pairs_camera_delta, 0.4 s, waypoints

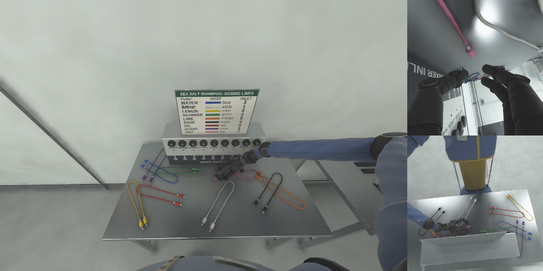R 98 257 925, -79 51 34, -8 47 -88, 28, tips 0 -26 176, 15 24 178, -15 24 178. Base. Camera 1748, 0 -73 -68

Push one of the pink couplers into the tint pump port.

position x=+0 y=+10 z=+11 rotation rx=+0.0 ry=-0.4 rz=-0.3 grip=-3 thumb thumb_x=+0 thumb_y=+2 thumb_z=+0 index index_x=+0 index_y=-1 index_z=+0 middle middle_x=+0 middle_y=-2 middle_z=+0 | base forward=+0 left=+0 turn_left=+0.0
